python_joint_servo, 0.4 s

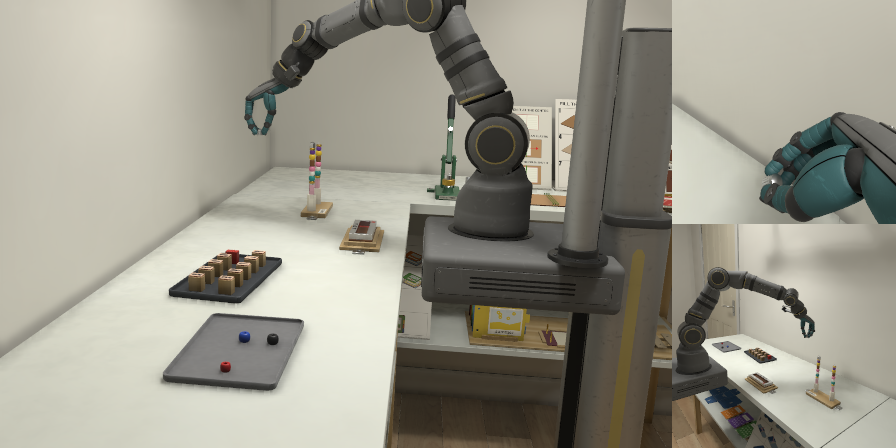R joints 9 22 -27 88 35 41 -41, 534 -230 1016, 0 0 -100, 98 -20 0, 4, tips 13 31 104, 20 49 105, 5 47 105. Torso joints 517. Base. Camera 182 1262 1174, 12 -97 -23, -99 -13 3
arm.servo_j([0.165, 0.393, -0.479, 1.537, 0.618, 0.711, -0.716])
arm.gripper.move(0.004)
arm.move_thumb(0.013, 0.031, 0.104)
arm.move_index(0.020, 0.049, 0.105)
arm.move_middle(0.005, 0.047, 0.105)
torso.move(0.517)
base.move(0.000, 0.000, 0.000)

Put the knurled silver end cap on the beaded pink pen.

arm.servo_j([0.434, 0.527, -0.500, 1.354, 0.752, 0.838, -0.881])
arm.gripper.move(0.000)
arm.move_thumb(0.014, 0.043, 0.100)
arm.move_index(0.019, 0.043, 0.102)
arm.move_middle(0.005, 0.042, 0.102)
torso.move(0.516)
